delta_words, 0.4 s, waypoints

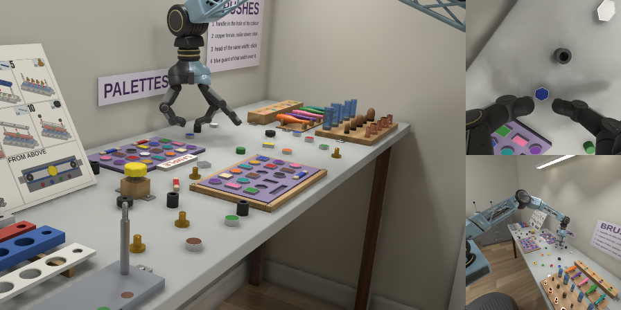R -93 342 1412, 7 100 0, 99 -6 16, 24, tips 0 -25 158, 30 125 157, 0 22 160, -30 124 157. Camera 375, 2 29 96, 100 -6 0

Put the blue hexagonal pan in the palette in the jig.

R down 27 cw 1 open 1t500501500i500500500m500499500r500500500
